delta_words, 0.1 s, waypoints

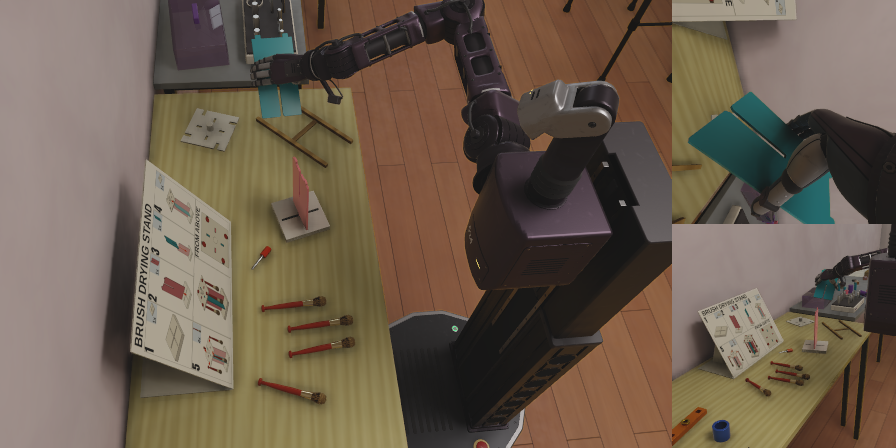R -85 988 1017, -30 75 59, -94 -15 -29, 81, tips 13 -15 101, 18 93 103, 3 91 104, -11 93 100, -24 85 87. Base. Camera 1240, 4 84 53, 100 -5 0

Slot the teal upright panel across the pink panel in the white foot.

R up 14 tipaway 0 close 1t500505502i499495502m500500500r500500500l500499500 B500500500
